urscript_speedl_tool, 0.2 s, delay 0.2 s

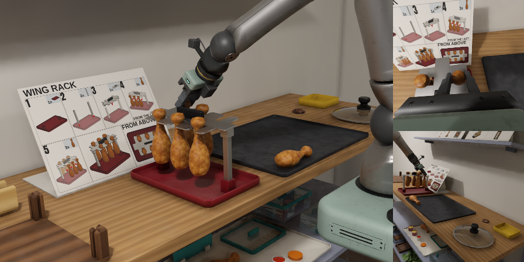R -40 312 1321, -48 73 48, 71 0 71, 33. Camera 514, -1 29 96, 100 3 0

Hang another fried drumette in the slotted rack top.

speedl(in_tool([0.002, 0.003, -0.005, 0.00, 0.00, 0.00]), a=5)
rq_move(149)
